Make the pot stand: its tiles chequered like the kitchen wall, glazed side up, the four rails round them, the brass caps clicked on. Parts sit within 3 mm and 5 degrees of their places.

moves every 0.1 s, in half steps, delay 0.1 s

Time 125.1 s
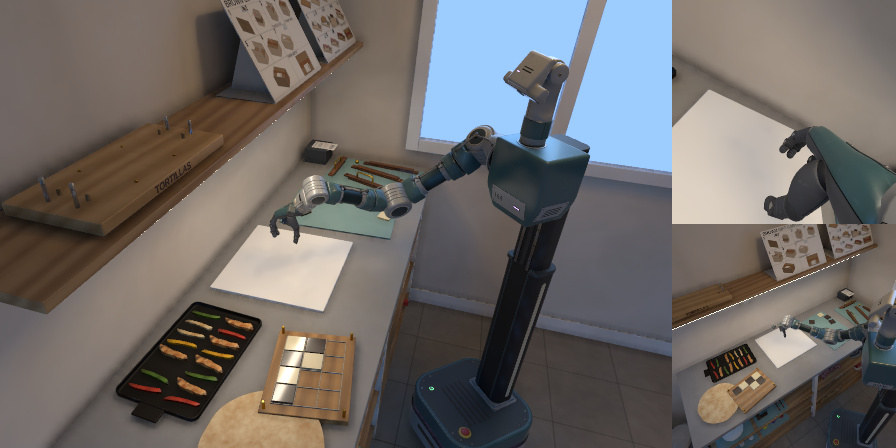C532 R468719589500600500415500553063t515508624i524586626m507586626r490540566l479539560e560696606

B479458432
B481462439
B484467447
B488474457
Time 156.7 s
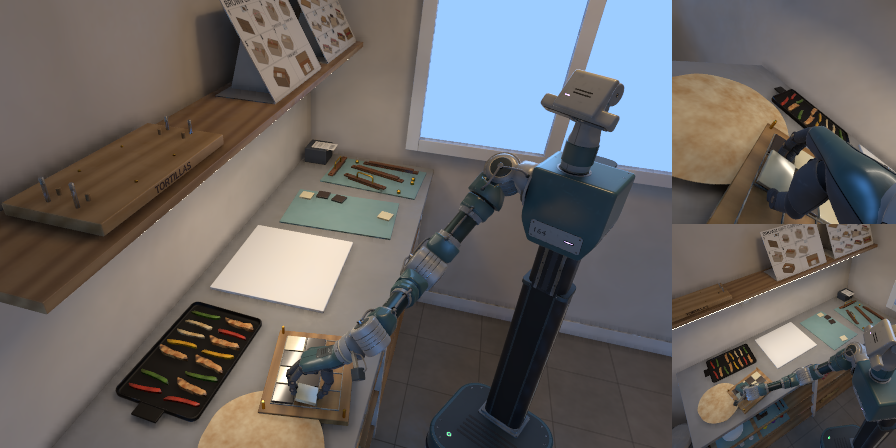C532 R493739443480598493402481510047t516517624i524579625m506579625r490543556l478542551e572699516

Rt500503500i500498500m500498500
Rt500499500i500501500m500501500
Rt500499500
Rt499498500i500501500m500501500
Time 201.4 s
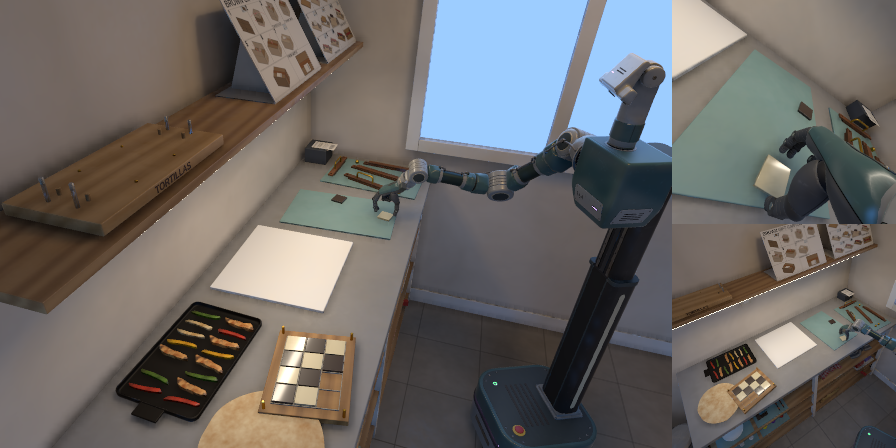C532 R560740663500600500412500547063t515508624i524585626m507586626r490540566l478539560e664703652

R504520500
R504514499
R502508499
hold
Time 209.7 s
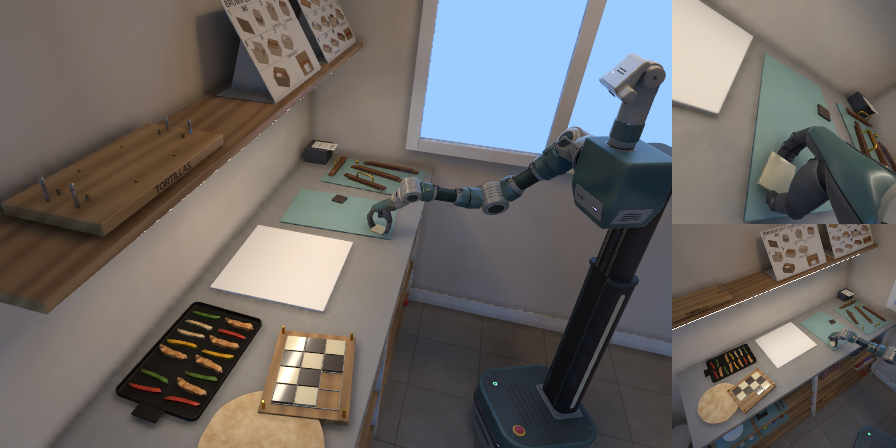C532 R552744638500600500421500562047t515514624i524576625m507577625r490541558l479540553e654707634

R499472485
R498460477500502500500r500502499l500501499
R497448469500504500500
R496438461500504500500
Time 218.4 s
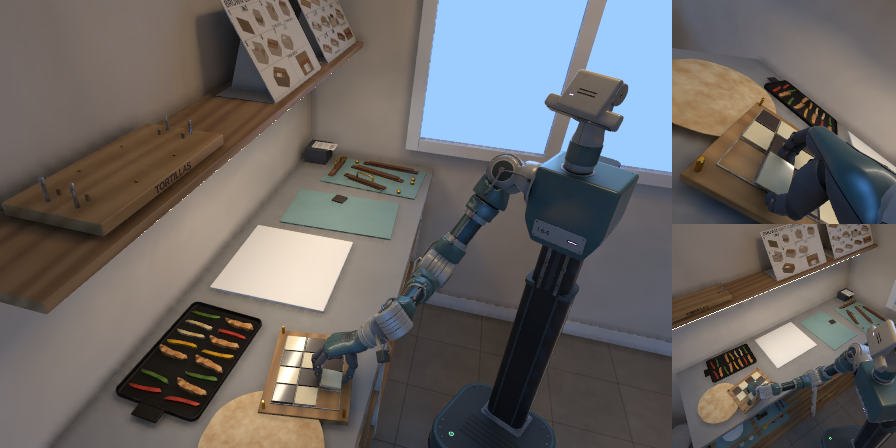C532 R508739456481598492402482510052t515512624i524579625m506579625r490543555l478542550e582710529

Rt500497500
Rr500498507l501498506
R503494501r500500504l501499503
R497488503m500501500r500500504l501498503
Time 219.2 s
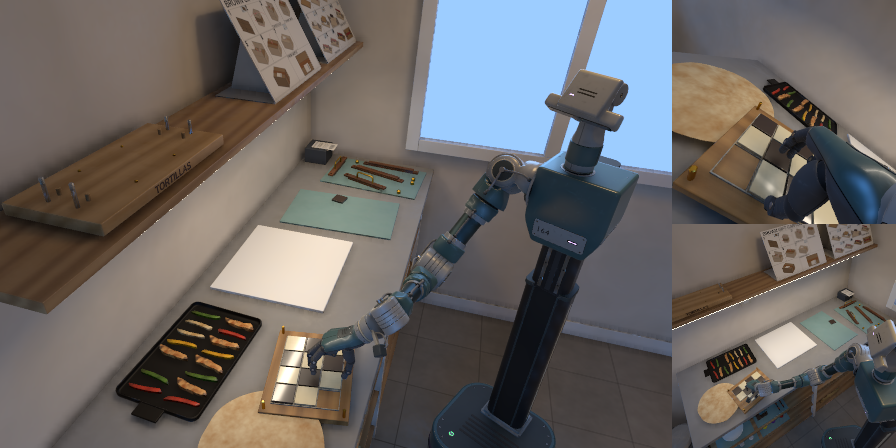C532 R505735457483598492402484508062t515508624i524585625m506585625r490541564l479539558e580709529

R467454510507478485500r500499501
R469452509509478484500
R473456508510480486500
R477460506507484491500
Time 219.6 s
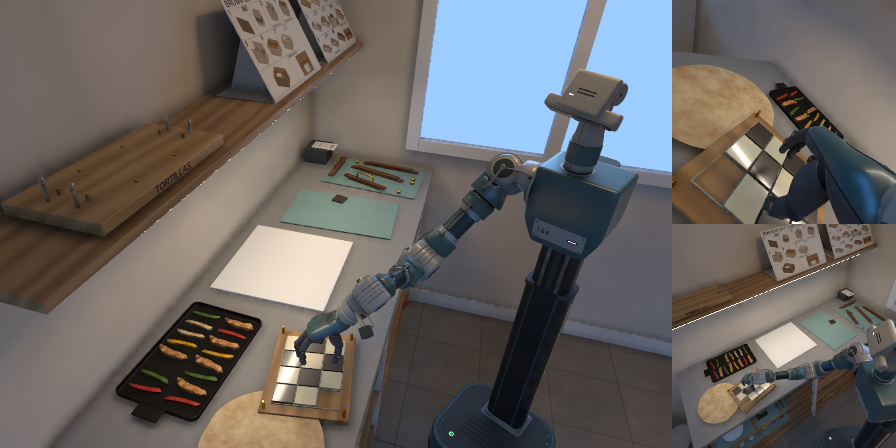C532 R499726459495600496400494493062t515508624i524585625m506585625r490540566l479539559e571701529

R481466505504490494500
R487474505
R493484505
hold
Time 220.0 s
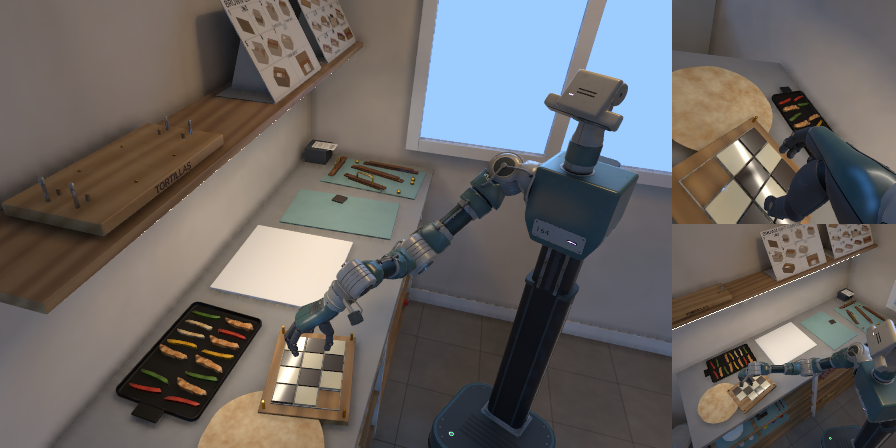C532 R494719460500600500401500485062t515508624i524585625m506585625r490540566l479539559e566696528

hold
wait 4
R504500499
hold
hold
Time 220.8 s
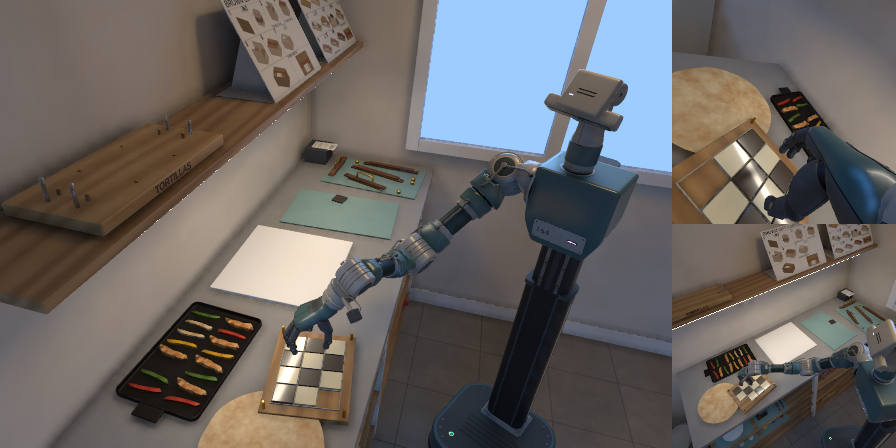C532 R494719460500600500401500485062t515508624i524585625m506585625r490540566l479539559e566696528

hold
B499499497
B496495488
B492490477
B488486466
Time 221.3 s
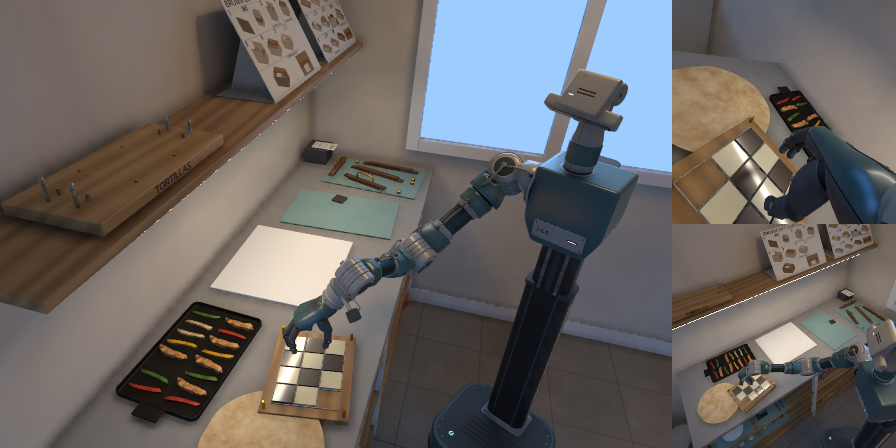C532 R493719462500600500401500487062t515508624i524585625m506585625r490540566l479539559e566696530

B484482456
B480479447
B478476439
B475473432
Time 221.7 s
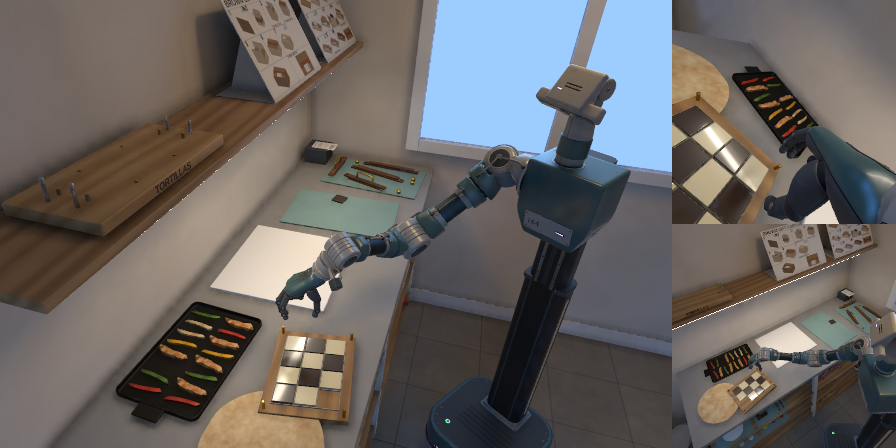C532 R485719495500600500400500499062t515508624i524585625m506585625r490540566l479539559e565696552

B473471427
B472470423
B471470420
B470469419
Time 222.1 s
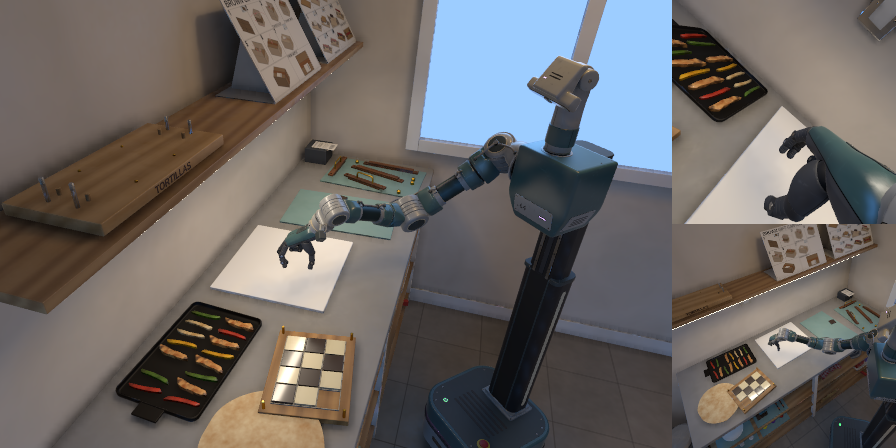C532 R480719551500600500402500520062t515508624i524585625m506585625r490540566l479539559e572696590

B470469420
B471470422
B472471425
B474473430
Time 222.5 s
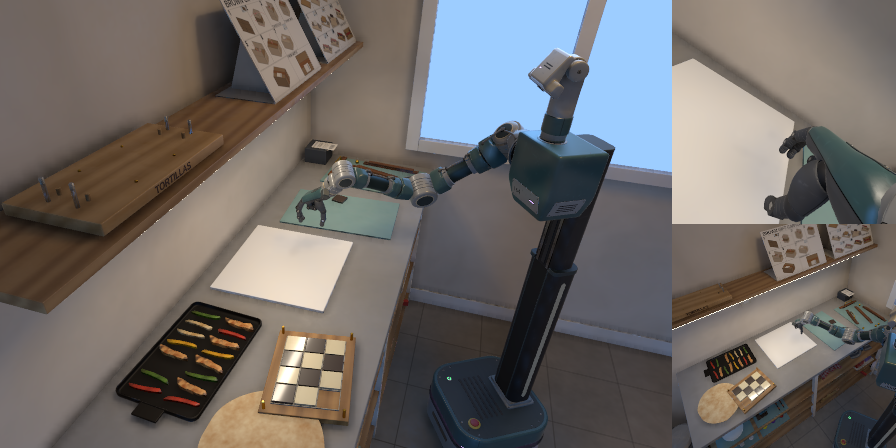C532 R490719614500600500410500543062t515508624i524585625m506585625r490540566l479539559e588696629

B477475437
R503498497 B480478445
B484481453
B487485462
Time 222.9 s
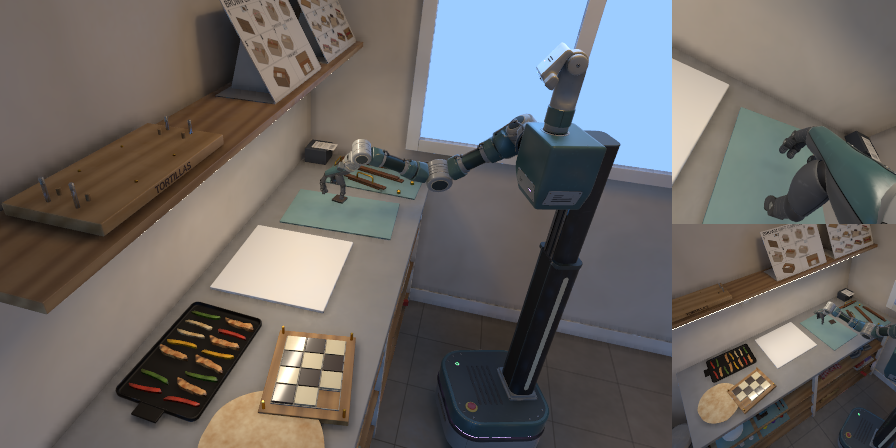C532 R507719656500600500419500558062t515508624i524585625m506585625r490540566l479539559e608696657

B491489472
B494494484
B498498494
hold
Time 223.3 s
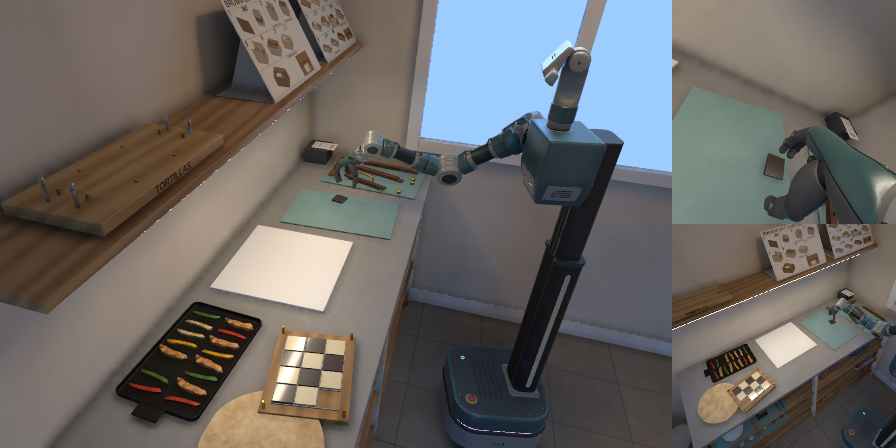C532 R520719681500600500425500566062t515508624i524585625m506585625r490540566l479539559e618696669

hold
hold
hold
hold
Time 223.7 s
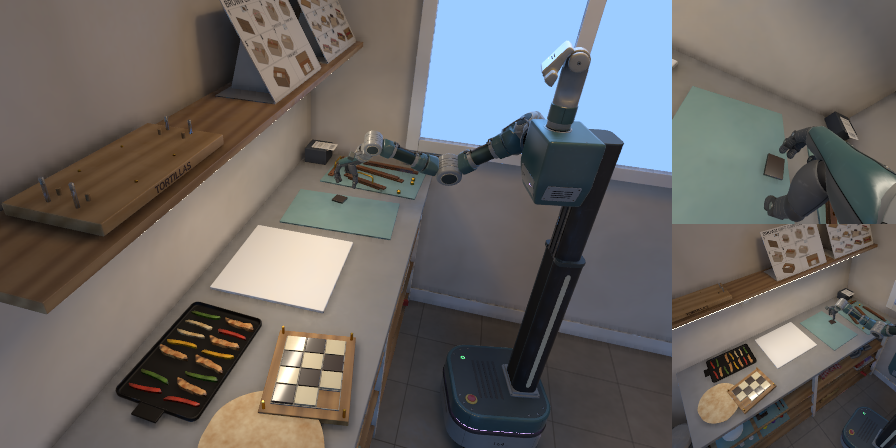C532 R520719681500600500425500566062t515508624i524585625m506585625r490540566l479539559e618696669

hold
hold
R502500499
R500506504
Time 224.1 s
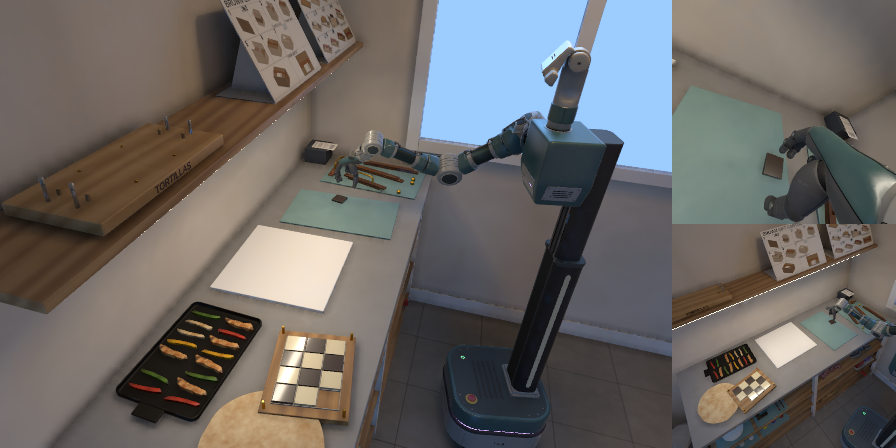C532 R520719681500600500425500567062t515508624i524585625m506585625r490540566l479539559e618696669

R498516511
R494528519500494500500
R491538527500488500500
R488544532500482500500
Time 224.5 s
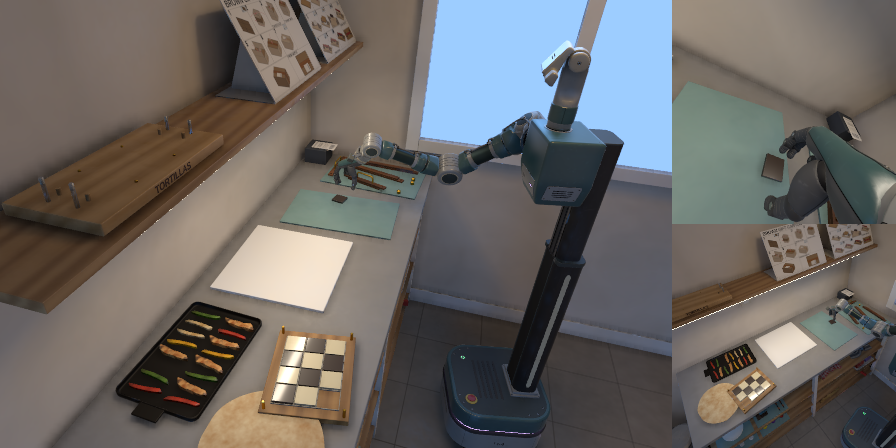C532 R519723685500600500423500564062t515508624i524585625m506585625r490540566l479539559e619696670

R489546534501478502500
R490542531501478502500
R493536526501482502500
R492526520501486502500
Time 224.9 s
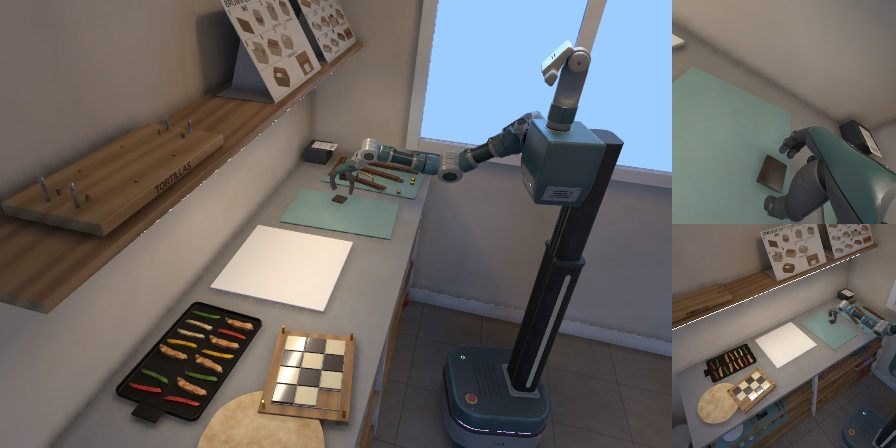C532 R517732691500600500415500553062t515508624i524585625m506585625r490540566l479539559e620695673

R495522515500490500500
R498516511
R498512507
R500506504
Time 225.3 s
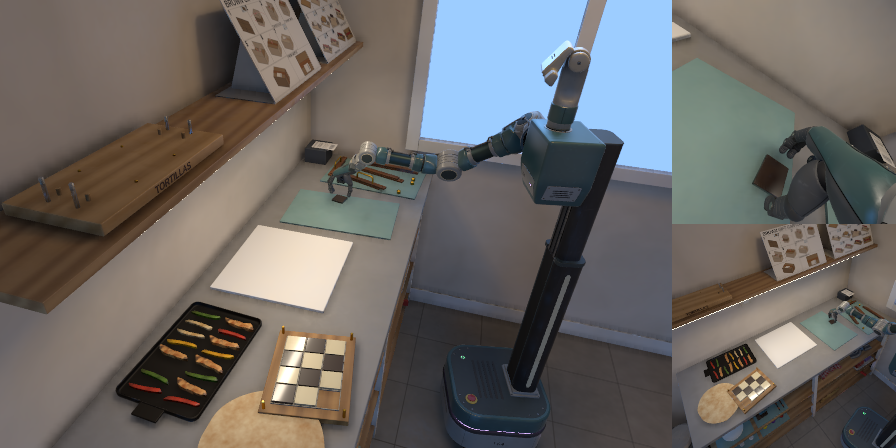C532 R515738695500600500411500546062t515508624i524585625m506585625r490540566l479539559e619693674

R501502502
R502500499
R502500499
hold
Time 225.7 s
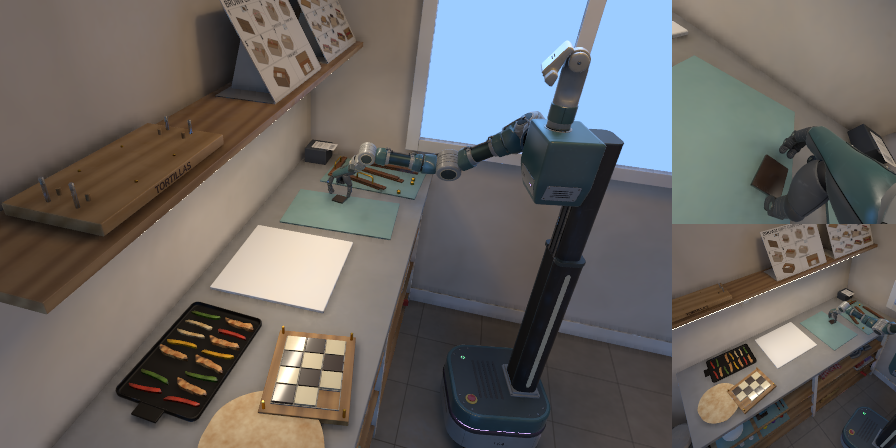C532 R514739696500600500412500547062t515508624i524585625m506585625r490540566l479539559e619693673

hold
hold
R503506497
R503516497
R503522497
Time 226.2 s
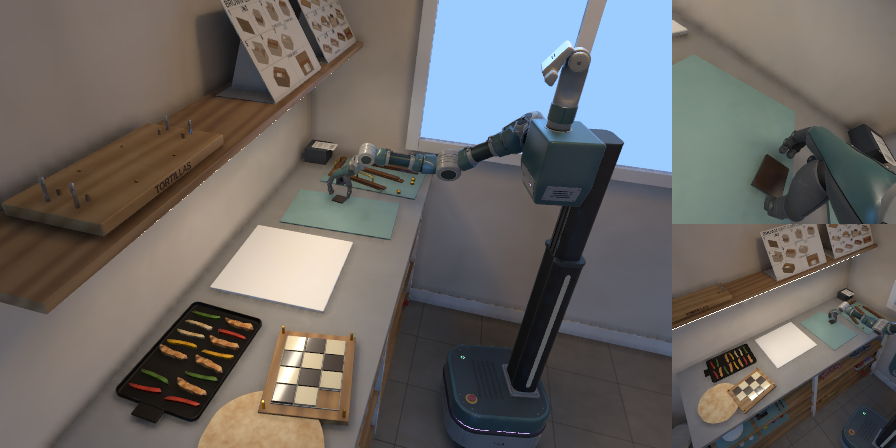C532 R514740696500600500412500547062t515508624i524585625m506585625r490540566l479539559e619693673

R501522497
R503516497
R503508497
R503504497
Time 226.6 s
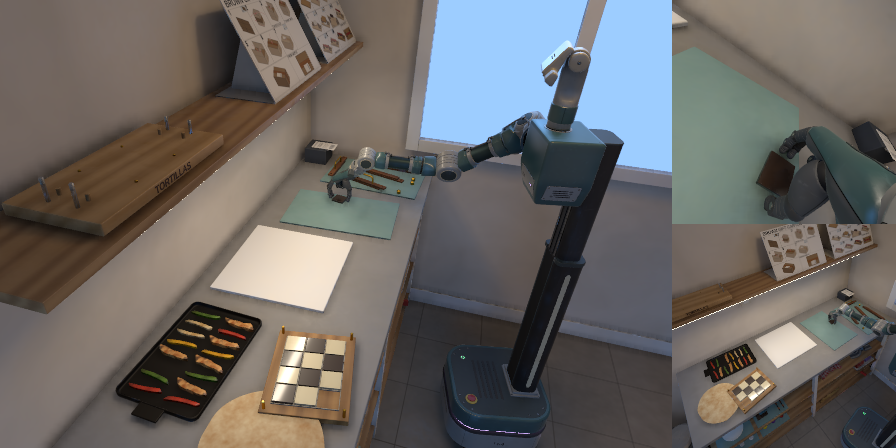C532 R514744696500600500412500547062t515508624i524585625m506585625r490540566l479539559e618694672

hold
hold
R503500497t500505500i500495500m500495500
R503498497
Rt500505500i500495500m500495500
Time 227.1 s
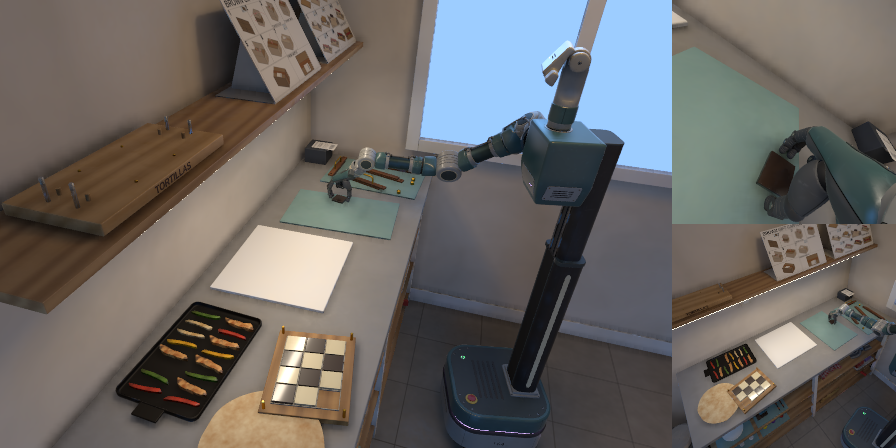C532 R514744696500600500412500547060t515509624i524584625m506585625r490540566l479539559e618694672

Rt500505500i500495500m500495500
Ri500495500m500495500
Rt500499500i499500500m500495500
Rt500501500i499499500m500499500
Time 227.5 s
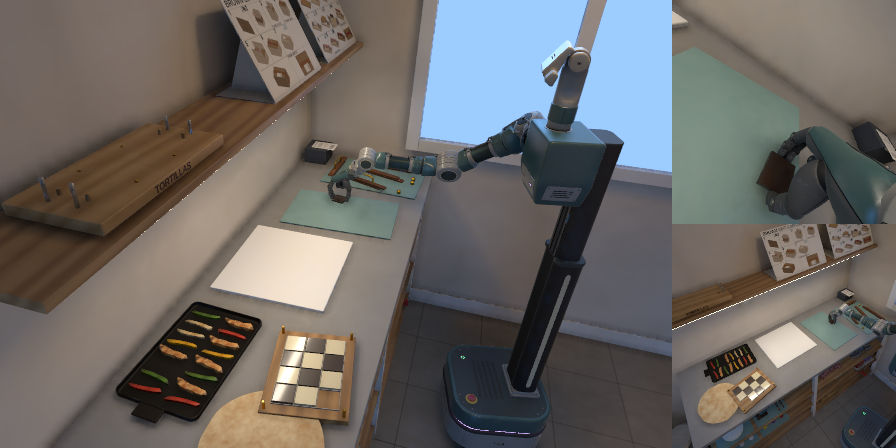C532 R514744696500600500412500547050t515513624i524578626m506578625r490540566l479539559e618694672

Rt500507500i499497500m500499500r500500499l500501499
Rt500513499i500494499m500497499r500500497l500500498
R503498497t501514498i500493499m500495499l501500497
R502490495r500500497l501501497
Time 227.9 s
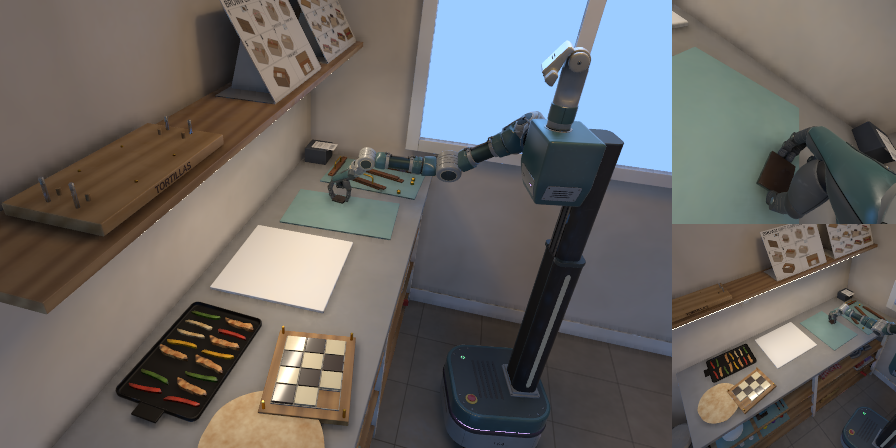C532 R514744696500600500412500547048t515514625i524577625m506578625r490540564l479539558e618694672

R502478489t501514498i499492499m500493499r500500497l501501497
R503464480501504502500r500500497
R504454471500510500500r500500497l500500498
R504444460500516500500
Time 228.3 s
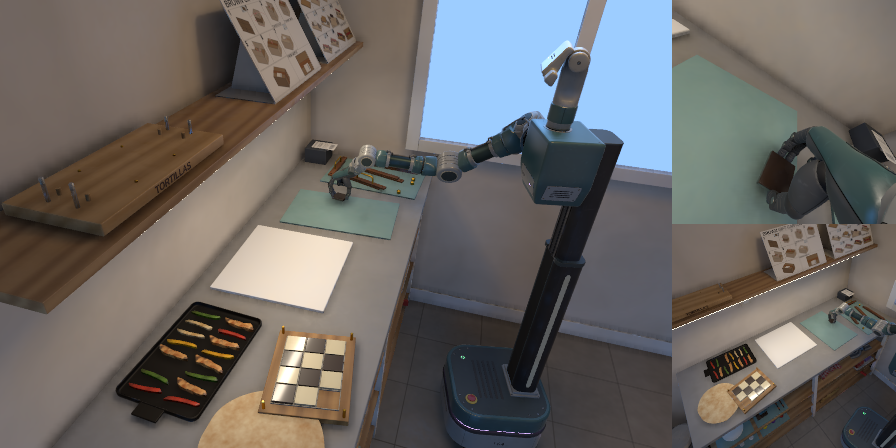C532 R515739693500600500413500549047t515515624i524577625m506577625r490540560l479540555e619694672

R502434452500522500500r500501497l500500498
R503434452500524500500
R502438454500522500500
R503448463502516499500r499501499l500501499
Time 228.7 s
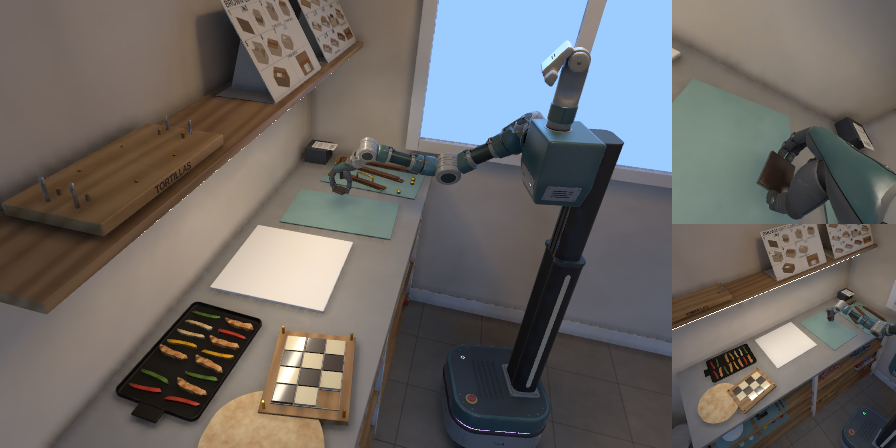C532 R515728685499600500420500560047t515515624i524577625m506577625r490541558l479540552e617695669

R502458471502510499500
R503474480499504498500
R502482489r500501499l500501499
hold
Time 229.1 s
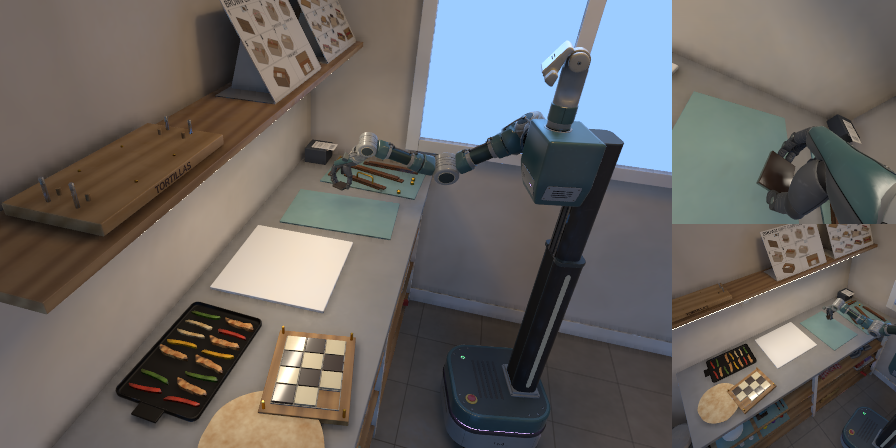C532 R515719679500600500425500567047t515515624i524577625m506577625r490542557l478541552e614693665

R503496497
hold
hold
hold
B502502506
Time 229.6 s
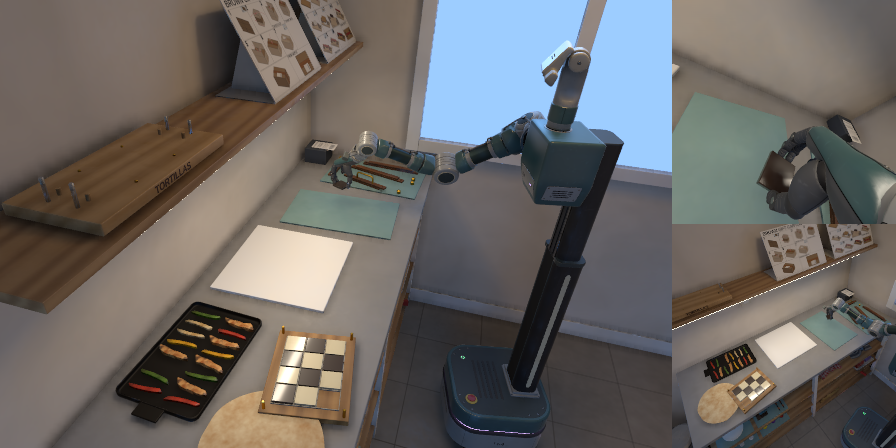C532 R515719679500600500425500567047t515515624i524577625m506577625r490542556l478542551e614693665

R501498497 B506507515
B510512527
B514517537
B517521547
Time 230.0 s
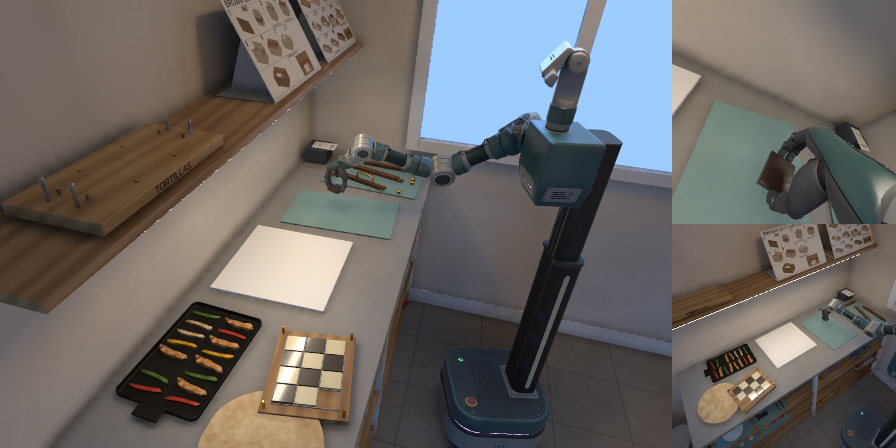C532 R508719666500600500422500562047t515515624i524577625m506577625r490542556l478542551e609693660

B520524555
B522528563
B524531569
B525533574
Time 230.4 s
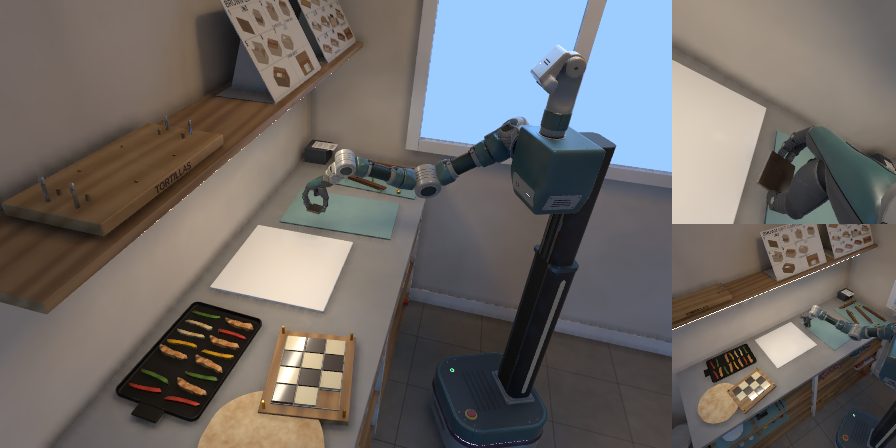C532 R491719631500600500414500550047t515515624i524577625m506577625r490542556l478542551e591693637

B526535578
B527536580
B528536581
B528536580
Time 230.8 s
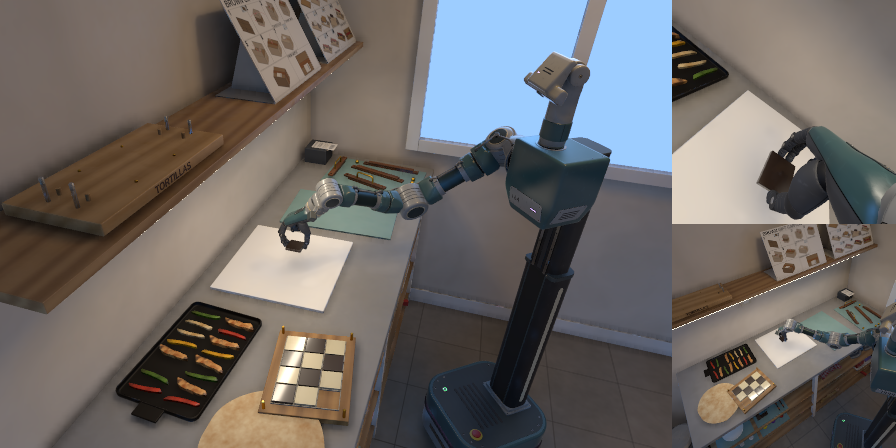C532 R476719562500600500404500527047t515515624i524577625m506577625r490542556l478542551e572693599

B527535578
B525533573
B523530568
B521528562
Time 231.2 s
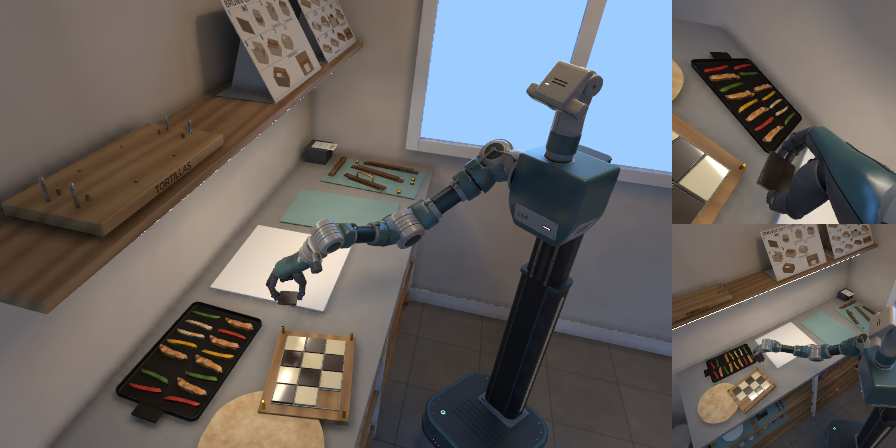C532 R477719500500600500400500504047t515515624i524577625m506577625r490542556l478542551e562693558

B519524554
B516520545
Rt502513498m499493498r500501500 B513515535
B509511525
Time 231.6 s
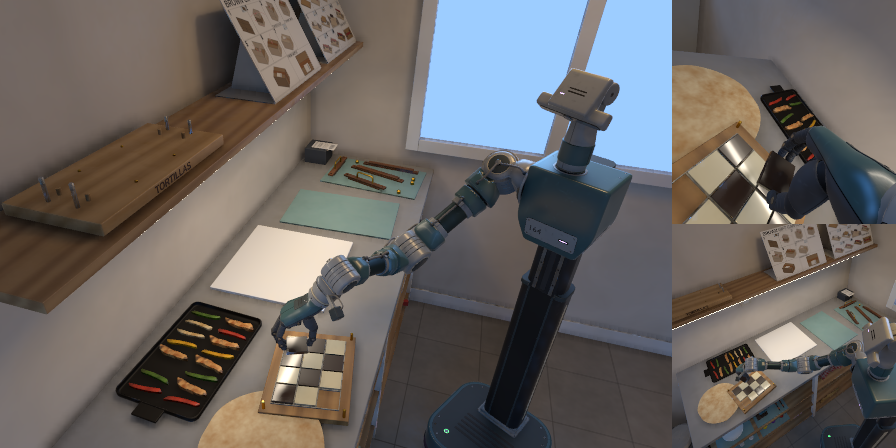C532 R486719460500600500401500489047t515515624i524577625m506577625r490542556l478542551e561693528

B505506514
hold
hold
hold
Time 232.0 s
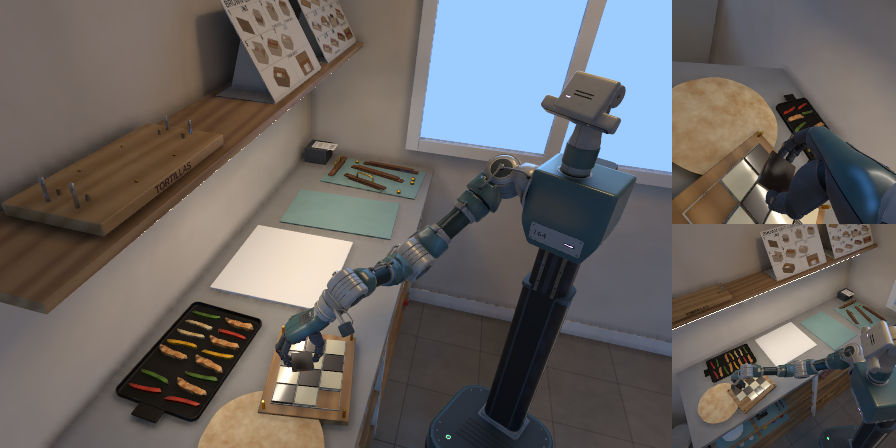C532 R489719450500600500401500485047t516514624i523577625m506577625r490543556l478542551e562693518

hold
hold
hold
Rt500514498
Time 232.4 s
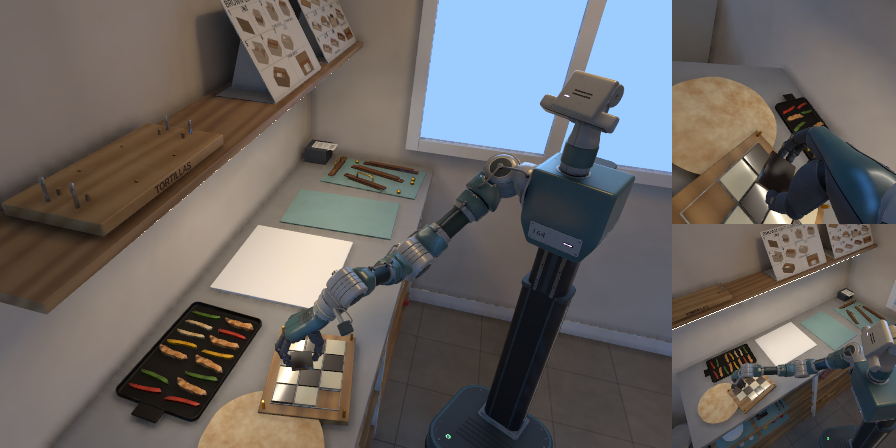C532 R489719451500600500401500485047t516514624i523577625m506577625r490543556l478542551e562693518

hold
hold
R509504497
R518512491
R527520486497504503500
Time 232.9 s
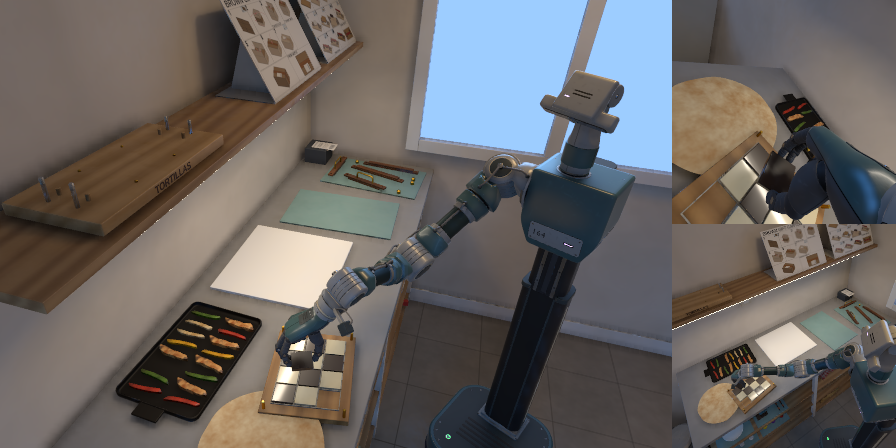C532 R489719451500600500401500485047t516515624i523577625m506577625r490543556l478542551e562693518

R530524484496510506500
R537528484493516511500
R539530483490518514500
R536530482493518515500
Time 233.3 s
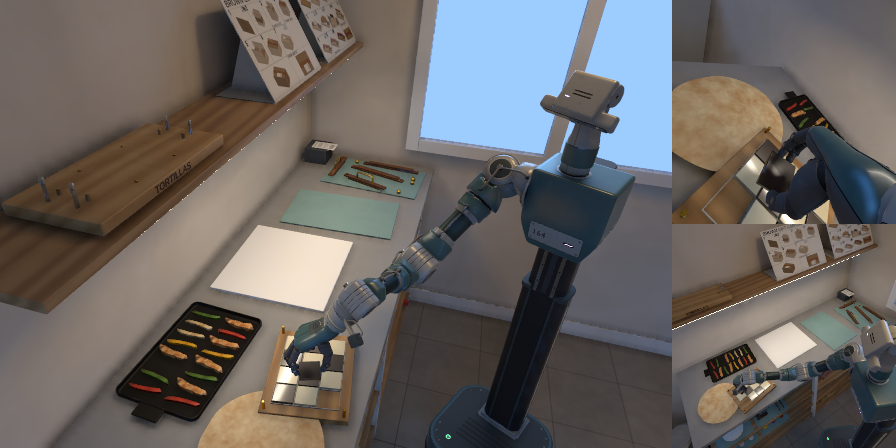C532 R494724448497600498401497490047t516515624i523577625m506577625r490543556l478542551e567698518

R532526484494518513500t499514498m501494499
R530524484493516511500
R527522488495514510500e513510500
R522518490496510508500e501502502
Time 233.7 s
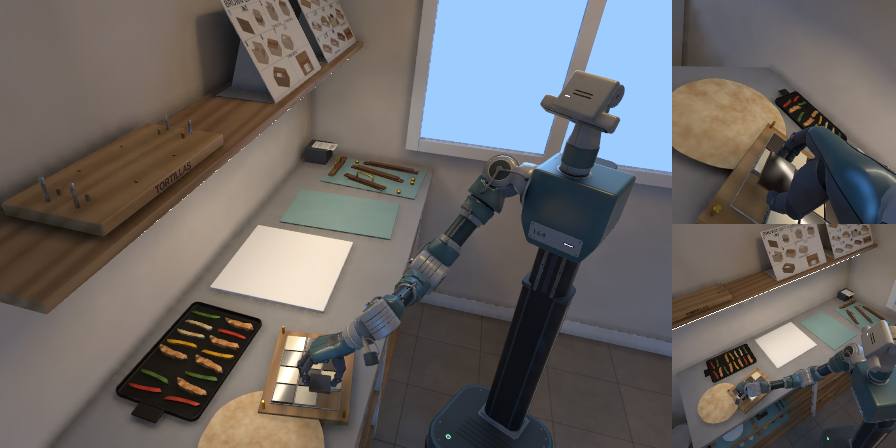C532 R500730444487599493401487504047t515515624i523577625m506577625r490543556l478542551e574704517

R517514494498506505500e498500501
R517512494e501500497
R515508494
R509504497
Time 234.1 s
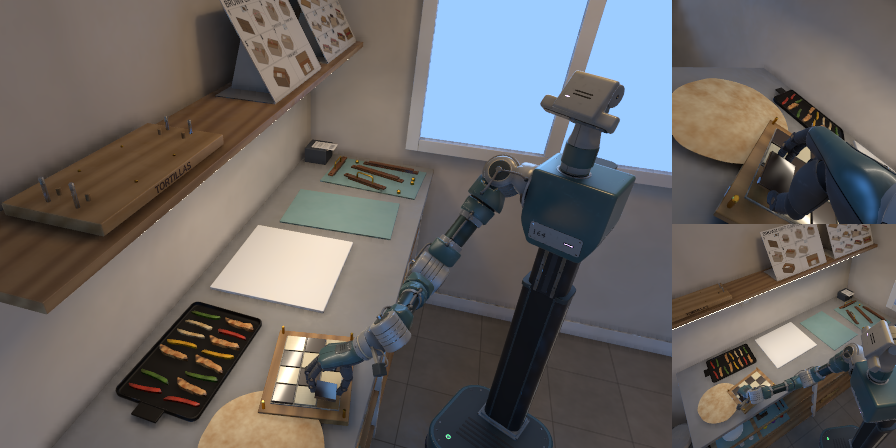C532 R505734442481598492402482510047t514515624i524577625m507577625r490543556l478542551e575704518

R506502498t502514498
R504500499
R504500499
hold
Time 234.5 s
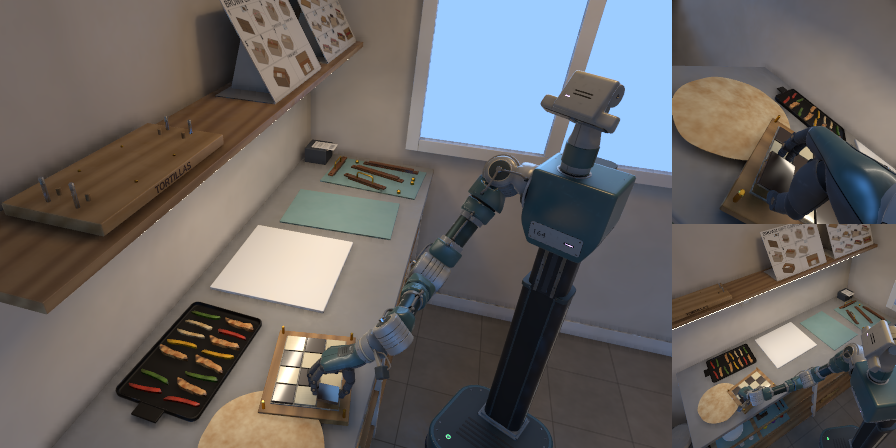C532 R506735441481598492402482510047t515515624i524577625m507577625r490543556l478542551e575705517

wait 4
R503496501501502502500
hold
R503498501500500500500
hold
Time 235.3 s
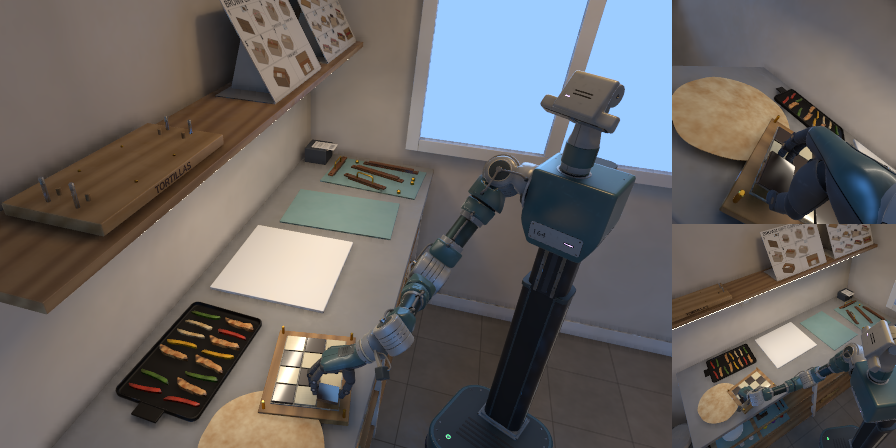C532 R506735441480598492402481511047t515515624i524577625m507577625r490543556l478542551e575705517

hold
hold
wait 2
R502508499
R503518501501502502500
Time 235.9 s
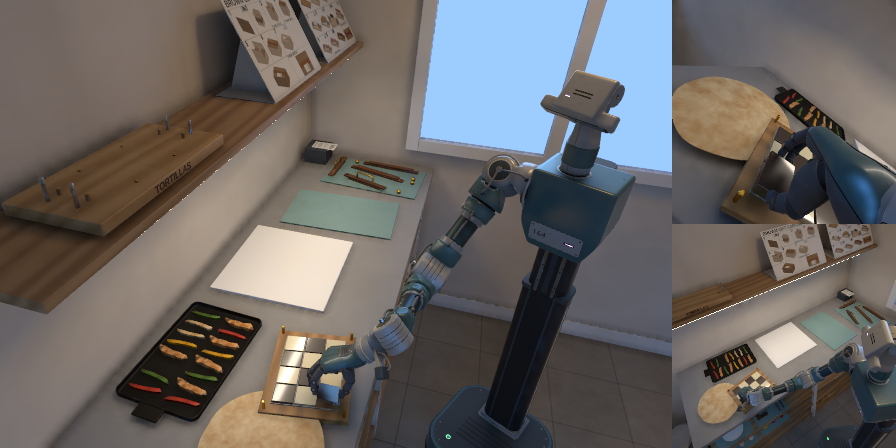C532 R505735441481598492402482511047t515515624i524577625m507577625r490543556l478542551e575705517

R503518501
R504510500
R507504502t502514498m499493498
R508500505
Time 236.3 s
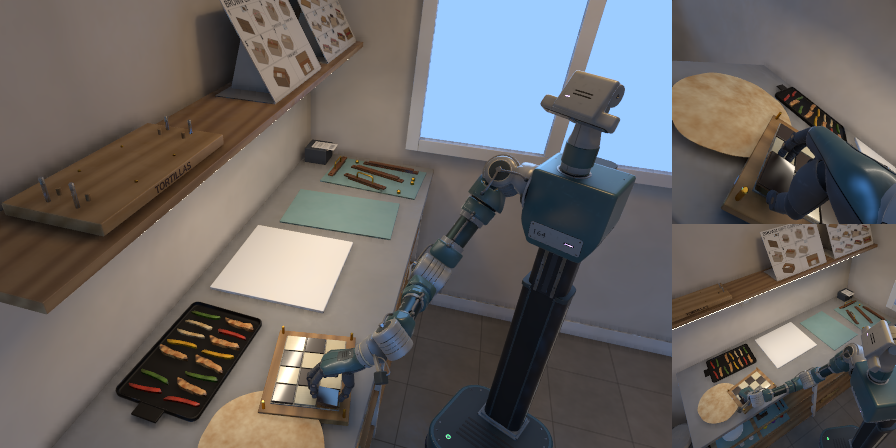C532 R505739441480598493403481512047t515515624i524577625m507577625r490543556l478542551e576705517

R509498507
R509498507
hold
R507500502
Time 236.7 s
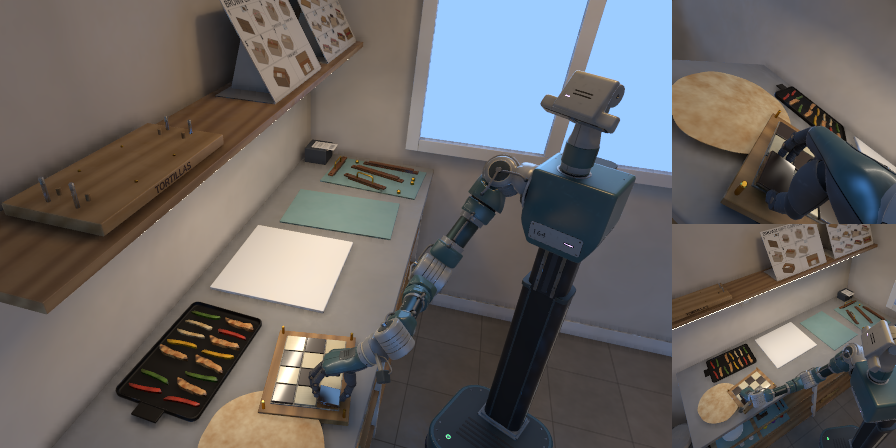C532 R506739442480598492403481512047t516515624i524577625m506577625r490543556l478542551e577706518

hold
hold
R505500502
R506500504
hold
